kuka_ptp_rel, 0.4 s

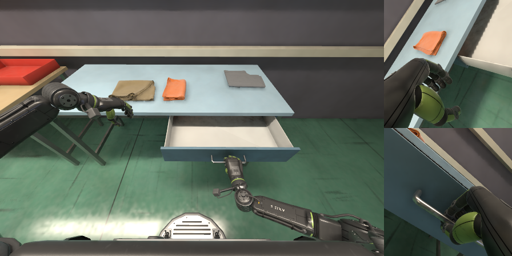R joints 11 47 -70 108 -58 -60 106, 421 -182 734, 62 0 -78, 78 2 62, 0, tips 15 41 123, 20 50 124, 3 46 123, -13 49 122, -29 56 110. L joints 62 70 -57 106 82 -58 -3, 505 303 972, 8 0 -100, -82 57 -7, 44, tips 15 -17 124, 21 -76 125, 4 -76 125, -13 -77 122, -28 -79 109. Torso joints 411. Base. Head 0 49. Camera 101 1 1377, 66 0 -75, 0 -100 0

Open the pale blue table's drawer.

R: PTP_REL {A1 -1.36, A2 0.49, A3 -0.22, A4 1.11, A5 -1.18, A6 -0.95, A7 0.23}
L: GRIP(43.9)
